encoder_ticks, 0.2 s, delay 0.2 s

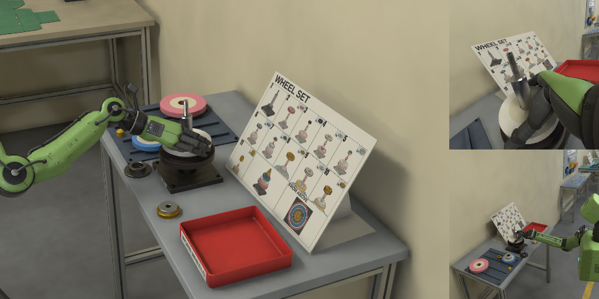R joints 18 41 93 -61 103, 624 -495 102, 77 4 -64, 14 -99 10, 96, tips 18 -26 115, 21 111 121, 4 119 120, -13 117 116. Torso joints 628. Base. Camera -337 -1612 930, 61 62 -50, 72 -69 2
2252,2513,3102,1351,3221,96,18,-26,115,21,111,121,4,119,120,-13,117,116,628,0,0,2048

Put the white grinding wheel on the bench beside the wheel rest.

2251,2515,3100,1353,3222,96,16,-10,122,21,99,125,4,107,122,-13,112,118,628,0,0,2048
